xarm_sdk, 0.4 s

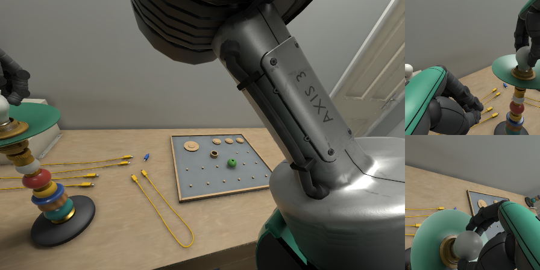R 525 44 347, 0 -3 -100, 49 -87 3, 41, tips 14 18 124, 24 75 125, 6 74 125, -10 42 56, -22 42 51. L 564 209 318, -23 -57 -79, -73 63 -25, 0, tips 13 -41 123, 22 -49 125, 4 -51 125, -12 -51 122, -28 -53 109. Base. Head -41 24. Camera 172 -60 473, 58 -60 -55, -64 -76 15
right.set_servo_cartesian([525.4, 43.6, 347.3, 178.4, 1.1, 29.6])
right.set_gripper_position(362)
right.move_thumb(14.2, 18.2, 124.2)
right.move_index(23.6, 74.5, 125.4)
right.move_middle(6.0, 73.7, 125.2)
right.move_ring(-10.1, 42.1, 56.1)
right.move_little(-21.8, 41.6, 51.2)
left.set_servo_cartesian([563.6, 209.2, 317.6, -162.4, -34.4, -141.1])
left.set_gripper_position(0)
left.move_thumb(13.1, -40.8, 123.1)
left.move_index(21.6, -48.9, 125.1)
left.move_middle(3.8, -51.4, 124.8)
left.move_ring(-12.4, -51.0, 121.8)
left.move_little(-28.0, -53.1, 109.4)
base.move(0.0, 0.0, 0.0)
head.move(-40.9, 24.0)

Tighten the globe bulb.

right.set_servo_cartesian([526.8, 44.4, 348.6, 178.9, 0.8, 85.1])
right.set_gripper_position(418)
right.move_thumb(13.3, 15.5, 124.2)
right.move_index(23.6, 77.7, 125.3)
right.move_middle(6.0, 76.6, 125.2)
right.move_ring(-10.6, 41.7, 56.6)
right.move_little(-21.1, 40.8, 51.8)
left.set_servo_cartesian([564.8, 208.6, 317.2, -162.5, -34.4, -141.0])
left.move_thumb(14.2, -44.0, 122.6)
left.move_index(22.2, -51.4, 125.0)
left.move_middle(3.7, -51.9, 124.8)
left.move_ring(-12.4, -51.9, 121.8)
left.move_little(-27.9, -53.1, 109.4)
